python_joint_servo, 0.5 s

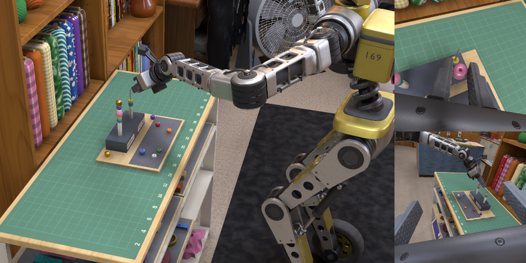R joints 23 23 13 134 -74 85 -44, 325 -109 1120, 13 99 -9, 91 -8 41, 110. L joints 73 74 -82 97 -102 35 9, 563 363 914, 71 -23 -67, -30 -95 0, 20. Torso joints 369. Camera -361 1791 1864, 38 -75 -55, -88 -47 4
right.servo_j([0.407, 0.393, 0.225, 2.340, -1.291, 1.490, -0.774])
right.gripper.move(0.110)
left.servo_j([1.278, 1.298, -1.438, 1.698, -1.786, 0.604, 0.163])
left.gripper.move(0.020)
torso.move(0.369)

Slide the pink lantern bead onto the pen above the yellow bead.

left.servo_j([1.294, 1.270, -1.425, 1.673, -1.825, 0.633, 0.211])
left.gripper.move(0.016)
